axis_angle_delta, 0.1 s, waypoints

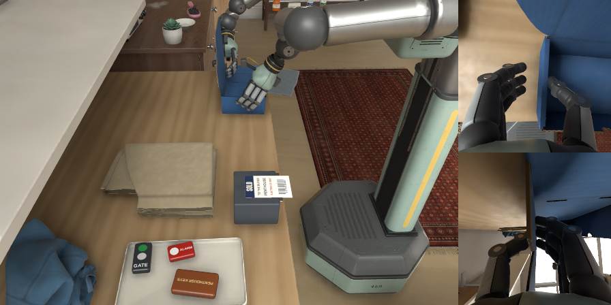R 619 -220 54, 5 84 -54, -100 5 -1, 0, tips 0 -8 142, 23 8 145, 0 7 145, -23 6 145. L 552 11 67, 56 -5 -83, -5 -100 2, 34, tips 0 29 146, 23 -22 147, 0 -22 146, -23 -22 147. Base. Camera 601 1086 721, 1 -77 -64, -100 1 -1

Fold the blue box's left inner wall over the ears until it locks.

right position: -0.1 -0.1 -0.4; rotation: -0.30 0.92 -0.25 0.4; thumb: 0.0 1.9 -1.2; index: 0.0 -1.4 -0.7; middle: 0.0 -0.8 -0.3; ring: 0.0 -0.9 -0.4
left position: 0.0 0.1 0.3; rotation: 0.98 -0.05 0.19 0.6; gripper: 1.8; thumb: 0.0 -0.6 0.0; index: 0.0 0.0 -0.1; middle: 0.0 0.0 0.0; ring: 0.0 -0.1 0.0
base: 0.1 0.1 0.0
